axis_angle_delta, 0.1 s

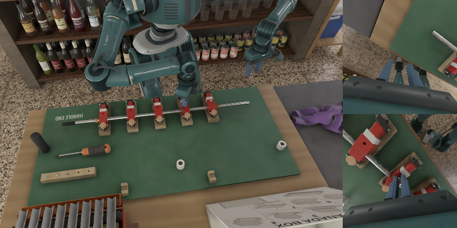R 388 -154 891, 0 1 -100, -62 79 1, 8. L 420 168 928, -1 0 -100, -9 -100 0, 38. Base. Camera 920 -547 1655, -53 32 -79, 52 85 0

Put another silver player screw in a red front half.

right position: 0.0 -0.1 -0.1; rotation: 0.01 0.00 -1.00 30.3; gripper: 0.0
left position: 0.0 0.0 0.0
base: 0.0 0.0 0.0
